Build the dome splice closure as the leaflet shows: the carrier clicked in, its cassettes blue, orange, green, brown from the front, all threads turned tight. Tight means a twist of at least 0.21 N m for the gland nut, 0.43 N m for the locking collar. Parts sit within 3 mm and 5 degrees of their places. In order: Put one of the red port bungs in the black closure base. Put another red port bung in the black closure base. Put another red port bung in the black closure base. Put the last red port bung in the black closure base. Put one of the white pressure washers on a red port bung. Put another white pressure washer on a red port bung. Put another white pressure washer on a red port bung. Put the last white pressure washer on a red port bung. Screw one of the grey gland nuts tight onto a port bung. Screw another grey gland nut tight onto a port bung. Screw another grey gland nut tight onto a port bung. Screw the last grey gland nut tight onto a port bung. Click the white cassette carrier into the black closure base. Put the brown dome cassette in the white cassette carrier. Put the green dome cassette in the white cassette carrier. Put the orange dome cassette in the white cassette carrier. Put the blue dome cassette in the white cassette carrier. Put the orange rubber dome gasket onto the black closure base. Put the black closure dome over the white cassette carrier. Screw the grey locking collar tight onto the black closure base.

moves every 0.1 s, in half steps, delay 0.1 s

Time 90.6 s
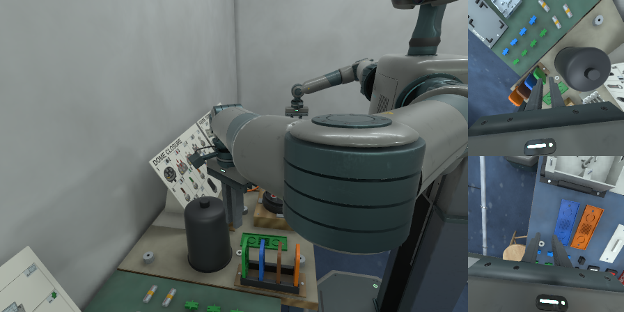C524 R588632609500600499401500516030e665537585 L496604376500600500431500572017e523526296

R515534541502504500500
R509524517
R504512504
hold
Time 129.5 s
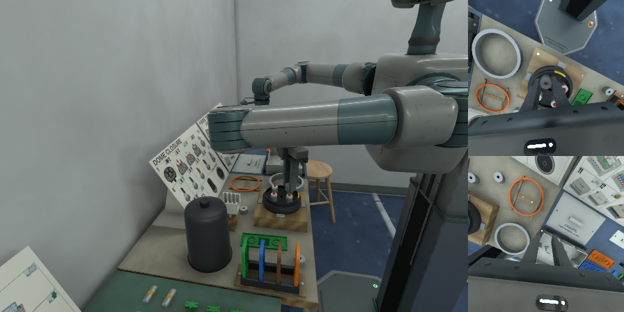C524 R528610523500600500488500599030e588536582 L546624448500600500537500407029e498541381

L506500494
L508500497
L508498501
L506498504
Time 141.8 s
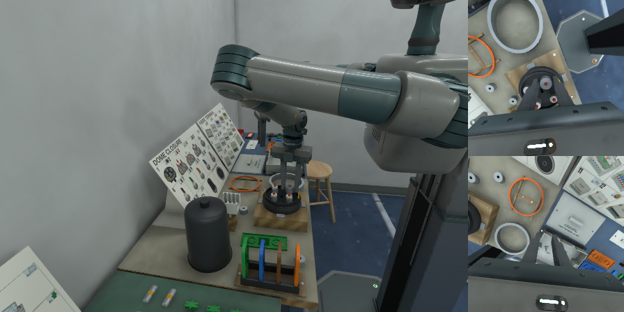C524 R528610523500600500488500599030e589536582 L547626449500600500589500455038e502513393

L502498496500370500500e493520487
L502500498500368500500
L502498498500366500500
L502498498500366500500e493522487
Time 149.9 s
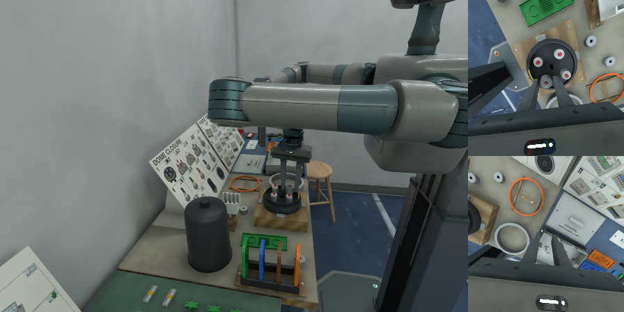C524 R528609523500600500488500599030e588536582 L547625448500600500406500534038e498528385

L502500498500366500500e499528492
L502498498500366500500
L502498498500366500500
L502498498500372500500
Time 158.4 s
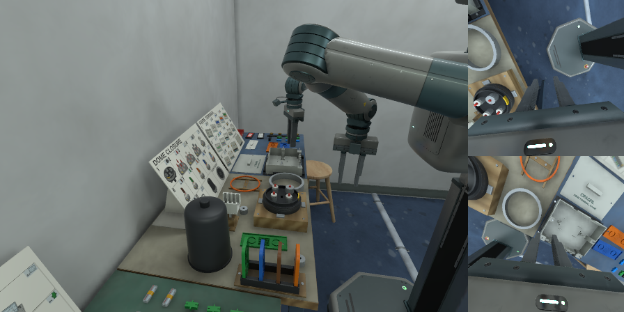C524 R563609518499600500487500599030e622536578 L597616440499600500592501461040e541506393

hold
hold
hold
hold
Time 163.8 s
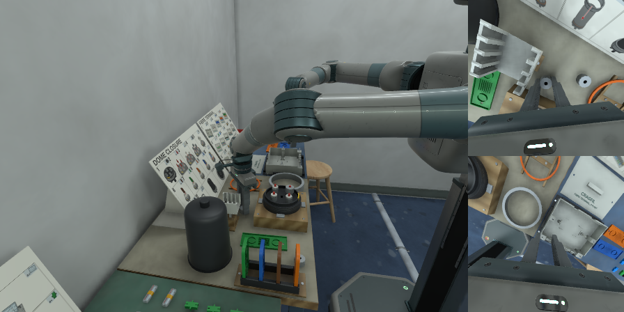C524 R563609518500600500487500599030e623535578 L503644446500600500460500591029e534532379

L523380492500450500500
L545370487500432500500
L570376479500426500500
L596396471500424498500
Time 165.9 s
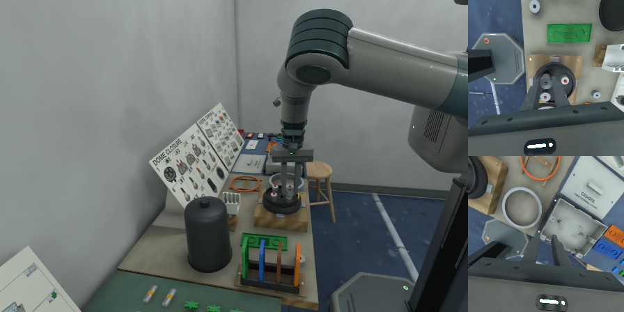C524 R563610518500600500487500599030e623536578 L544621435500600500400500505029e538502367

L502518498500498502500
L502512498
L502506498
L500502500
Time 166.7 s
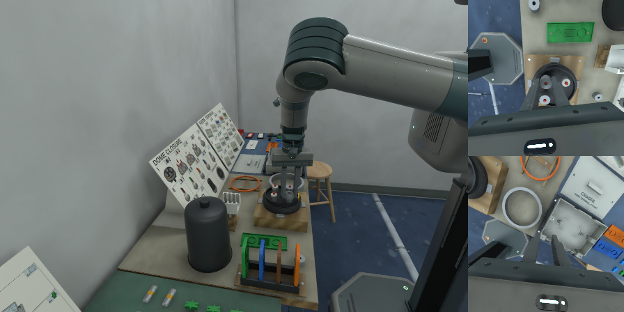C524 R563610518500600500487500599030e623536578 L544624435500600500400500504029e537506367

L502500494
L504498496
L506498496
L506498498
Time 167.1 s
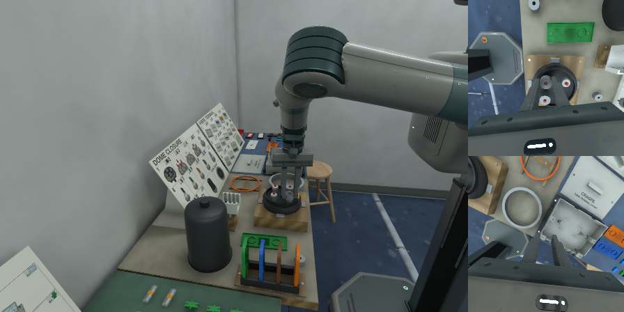C524 R563610518500600500487500599030e623536578 L544624435500600500400500504029e536508365

L504500500
L502500502
hold
L498498500
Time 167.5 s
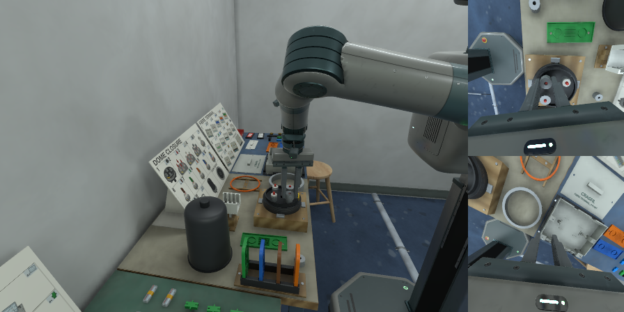C524 R563610518500600500487500599030e623536578 L544624435500600500400500504029e536508366

L500500498
L500500496
hold
L502500496
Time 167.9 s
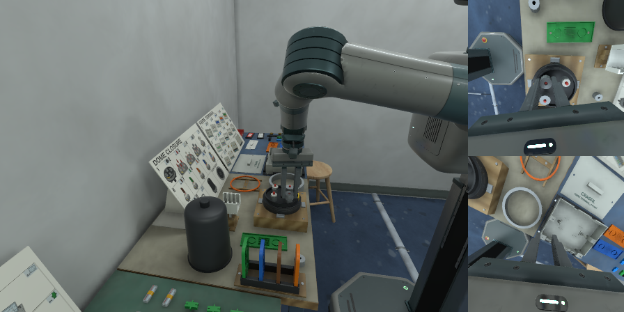C524 R563610518500600500487500599030e623536578 L544625435500600500400500504029e536508366

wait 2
L502502498
L502504498500508500500
L502504498500544500500
L502502498500586500500
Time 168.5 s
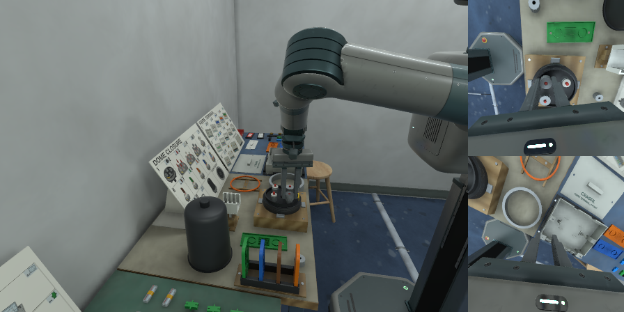C524 R563610518500600500487500599030e623536578 L544625435500600500400500504029e536509366

L502502498500620500500e496514496
L502502498500632500500
L500502498500636500500
L500502498500636500500e496514494
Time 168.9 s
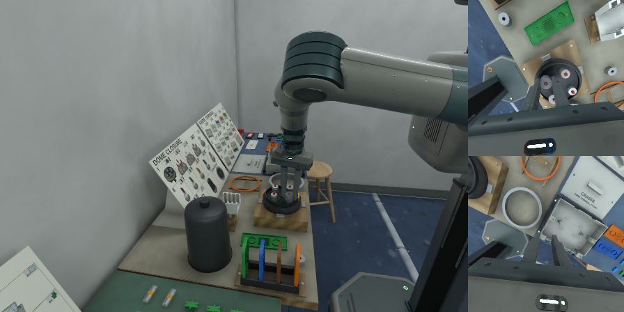C524 R563610518500600500487500599030e623536578 L544625435500600500424500565029e535511365

L500502498500638500500
L500502498500638500500
L500502498500638500500e498510500
L502502498500636500500
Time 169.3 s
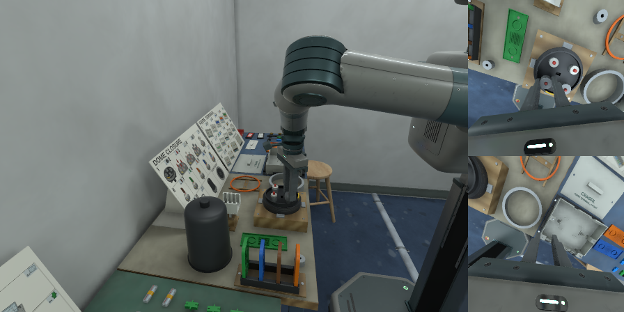C524 R563610518500600500487500599030e623536578 L544625435500600500483500598029e535512364

L502502498500636500500
L502502498500636500500e498512500
L502502498500638500500
L502502498500638502500
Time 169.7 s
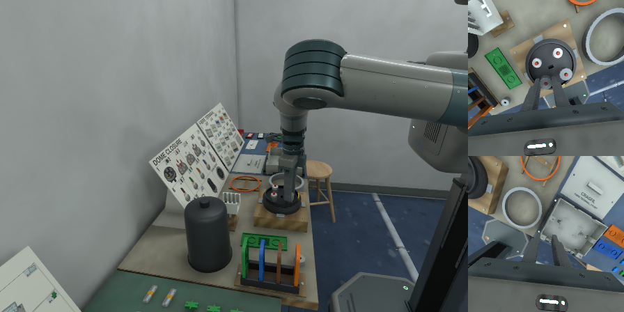C524 R563610518500600500487500599030e623536578 L544625435500600500557499582029e535513363

L502502498500638502500e498510502
L502502498500630502500
L502500498500594500500
hold
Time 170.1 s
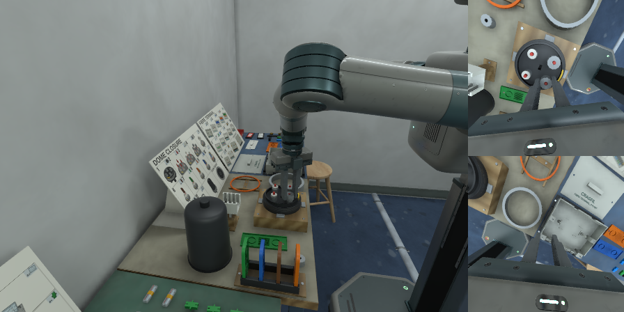C524 R563609518500600500487500599030e623536578 L544625435500600500598500518029e535514362

L502500498500518502500
hold
hold
hold
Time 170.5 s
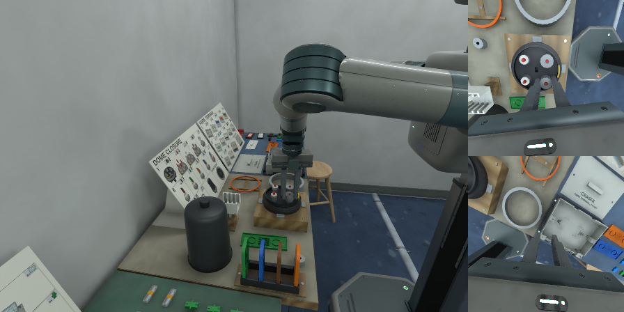C524 R563610518500600500487500599030e623536578 L544625435500600500600500496029e535514362

L502500498500498500510
L502500498500490500509
L500500498500452502500
L500498498500412502500e501496508
L502498498500380502500
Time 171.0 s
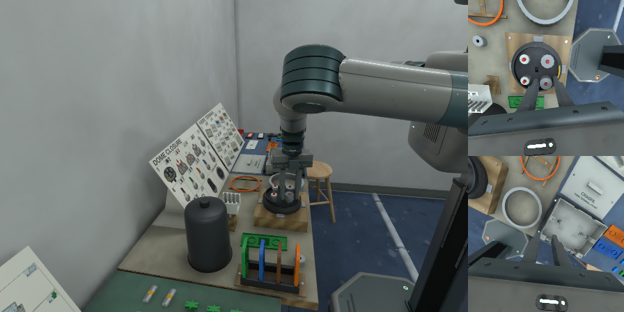C524 R563610518500600500487500599030e623536578 L544625435500600500600500510038e535514363

L502498498500370500500e501494508
L502498498500366500500
L500498498500364500500e501494508
L500498498500364500500
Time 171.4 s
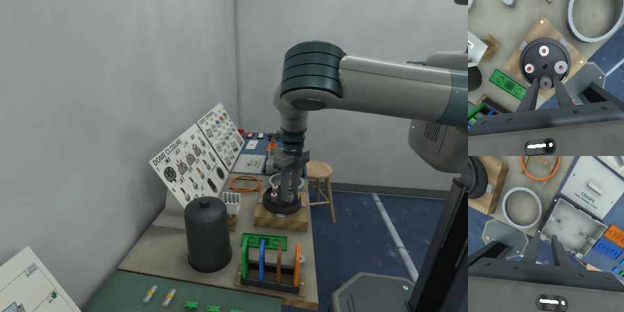C524 R563609518500600500487500599030e623536578 L544625435500600500574500568038e535513363

L502498498502364500500
L502498498502364500500e500498500
L502498498502364500500
L502498498500366500500e501494508
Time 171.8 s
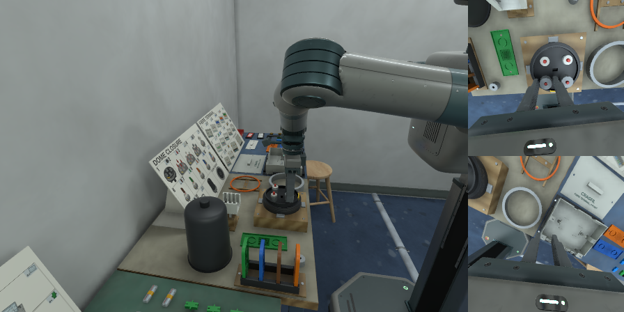C524 R563610518500600500487500599030e623536578 L544625435500600500504500600038e535512364

L502500498500366500500
L502500498500366500500e501492508
L500500498500364500500
L500498498500364500500
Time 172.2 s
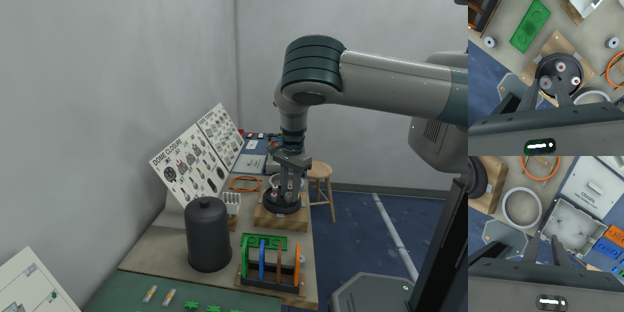C524 R563610518500600500487500599030e623536578 L544625435500600500432500573038e535511365

L502498496500364500500e502492504
L502498496502364500500
L502498498502364502500
L502498498500364500500e503488510
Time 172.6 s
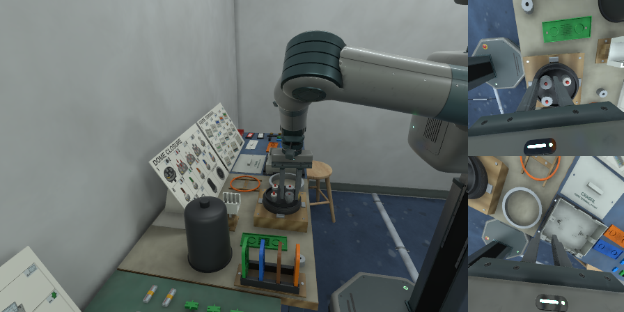C524 R563610518500600500487500599030e623536578 L544625435500600500400500504038e536509366

L502498498500366500500
L500498498500366500500
L502498498500366500500
L502498498500364500500e496516496
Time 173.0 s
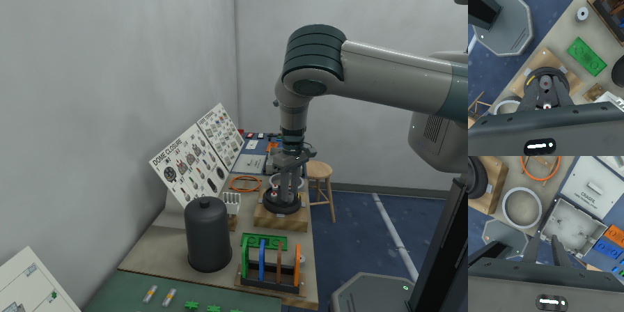C524 R563610518500600500487500599030e623536578 L544625435500600500427500432038e536507367

L502498498500364500500
L502498498500364502500
L500498498500364502500
L502498498500364500500
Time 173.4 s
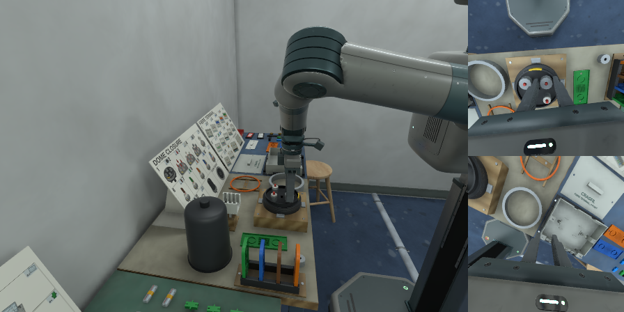C524 R563610518500600500487500599030e623536578 L544625435500600500506500400038e536508367

L502498498500372500500
L502498498500408500500
hold
hold
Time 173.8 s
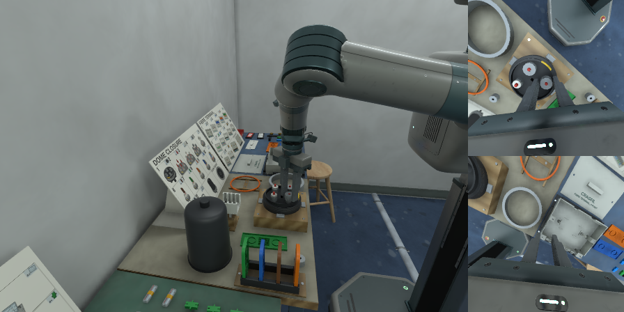C524 R563610518500600500487500599030e623536578 L544625435500600500564500423038e536507367

hold
hold
L500498496500502500481
L500500496500510500500
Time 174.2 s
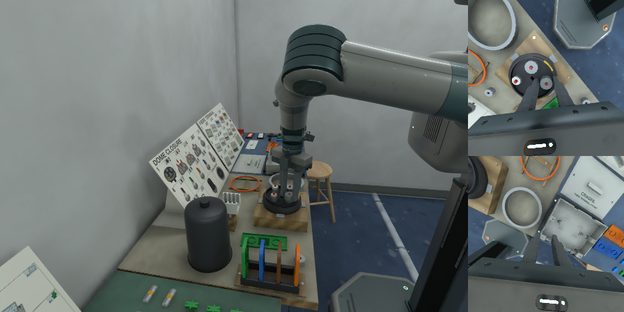C524 R563610518500600500487500599030e623536578 L544625435500600500569500428038e536507367

L500500498500548500500
L500500498502588500500e498508498
L500500498502620500500
L500500498502632500500
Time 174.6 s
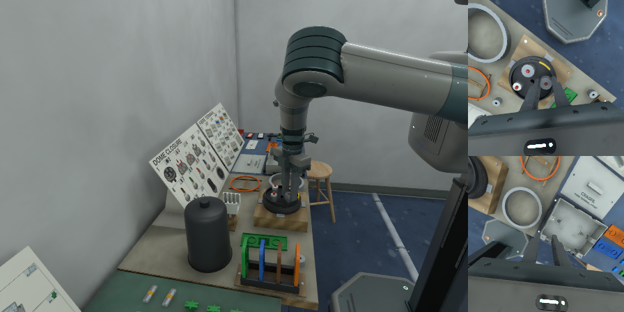C524 R563610518500600500487500599030e623536578 L544625435500600500545500410030e536508367

L500500498500636500500
L500500498500636500500
L500500498502636500500e497514492
L500500500502634500500
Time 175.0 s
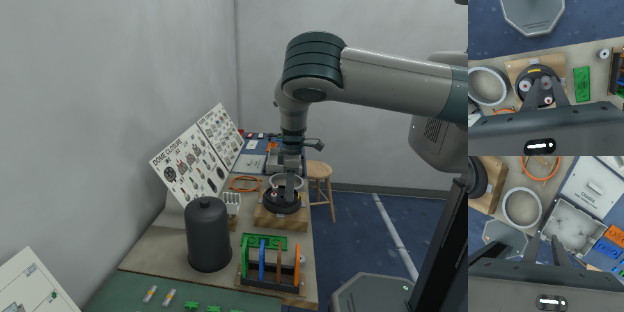C524 R563610518500600500487500599030e623536578 L544625435500600499469500405030e536510366

L500500500500636500500
L500500500500636500500e498508498
L500500500500636500500
L502500500502636500500
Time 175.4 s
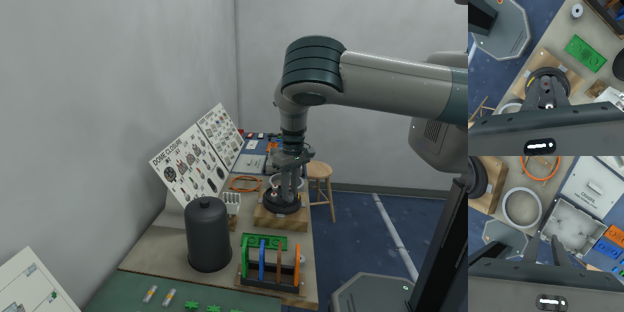C524 R563610518500600500487500599030e623536578 L544625435500600499411500455030e535511365

L502500500500636500500
L502500500500636500500e498508498
L502500500500636498500
L502500500500636498500
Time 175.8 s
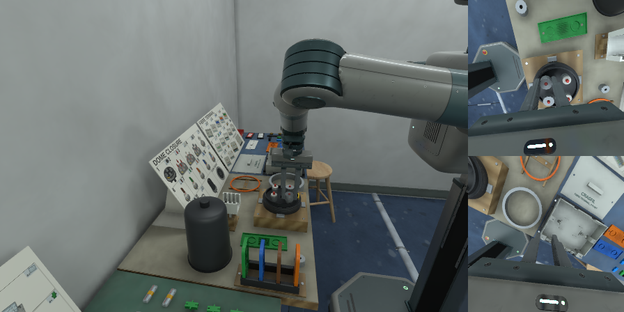C524 R563610518500600500487500599030e623536578 L544625435499600500405500531030e535513364

L502500500500636498500e496512494
L502500500500636498500
L502500500500636500500
L502500498500634500500e498510498
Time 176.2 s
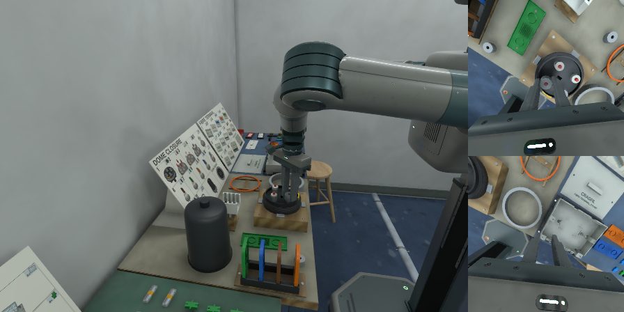C524 R563609518500600500487500599030e623536578 L544625435500600500455500589030e535514363

L502500498500634500500
L502500498500636500500e500504502
L502500498500636500500
L502500498500636500500
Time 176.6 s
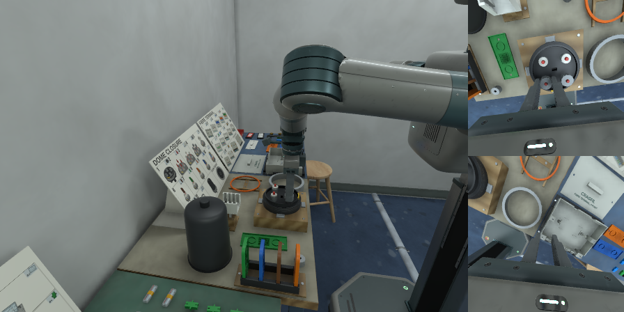C524 R563610518500600500487500599030e623536578 L544626435500600500540500592030e535515362

L502500498500634500500e498510500
L502500498500636500500
L502500498500636500500
L502500498500628500500e500504504
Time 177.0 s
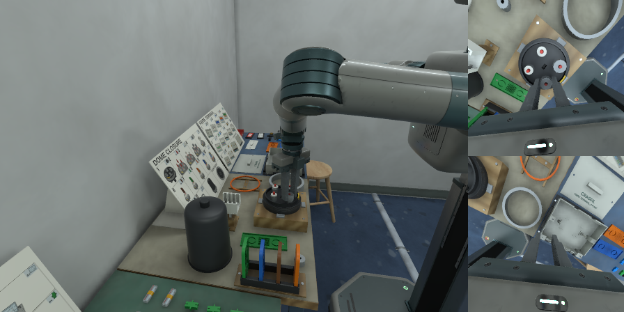C524 R563610518500600500487500599030e623536578 L544626435500600500593500536030e534516362

L502500498500592502500
hold
hold
L502498498500504500500
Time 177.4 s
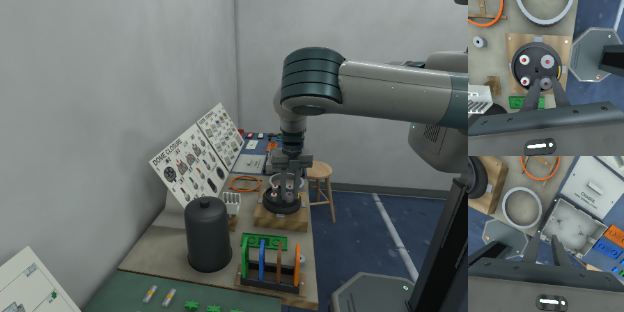C524 R563610518500600500487500599030e623536578 L544626435500600500600500497030e534515362

hold
hold
hold
L502498498500498500510
L502498498500488500508
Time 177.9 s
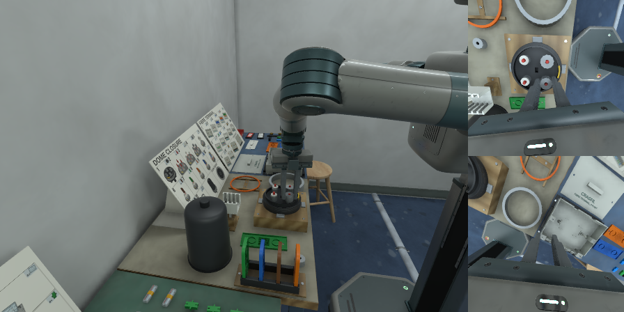C524 R563610518500600500487500599030e623536578 L544626435500600500600500496030e534515362

L502498498500452500500
L500498496500412500500
L500498496500380500500
L500498496500368500500e500500502
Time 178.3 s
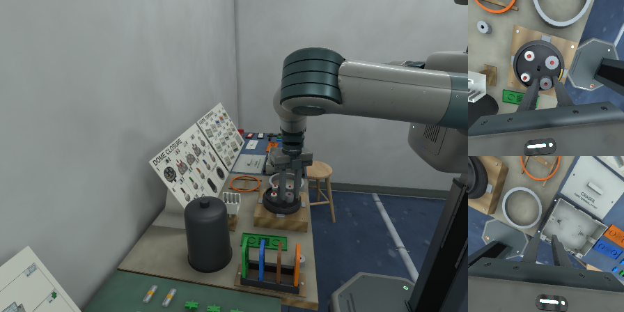C524 R563610518500600500487500599030e623536578 L544626435500600500596500527038e534516362

L502500498500366500500
L502498498500364500500e501494508
L502498498500364500500
L502498498500364500500
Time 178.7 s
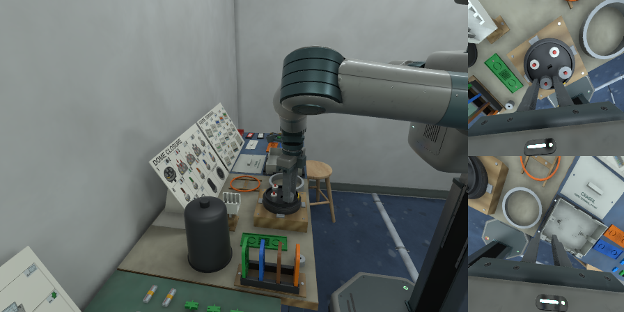C524 R563610518500600500487500599030e623536578 L544626435500600500541500591038e535515363

L502498498500366500500e500500502
L502498498500366500500
L500498498500364500500e501494508
L502498498500364500500
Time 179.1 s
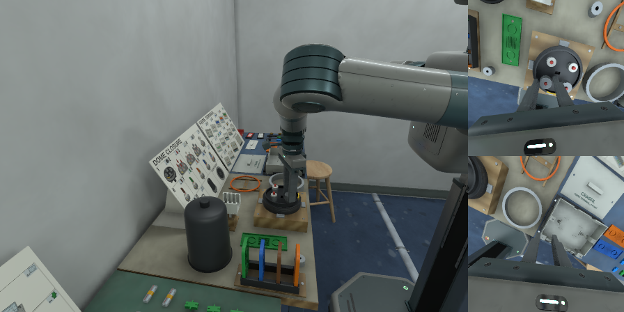C524 R563610518500600500487500599030e623536578 L544625435500600500474500597038e535514363

L502498498500364500500
L502498498500364500500e502494506
L500498496500364502500
L500498496500366502500
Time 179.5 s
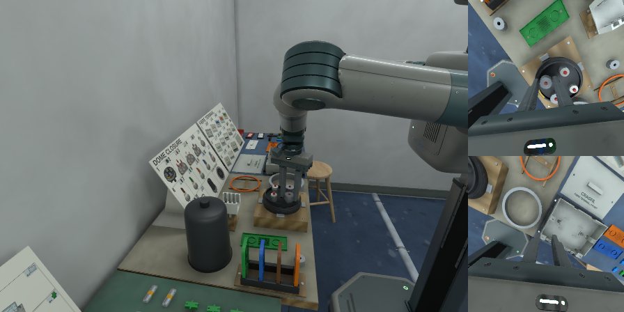C524 R563610518500600500487500599030e623536578 L544626435501600500413501549038e535513364

L502498498500366502500
L502498498502366500500e500498500
L502498498502364500500
L502498498502364500500
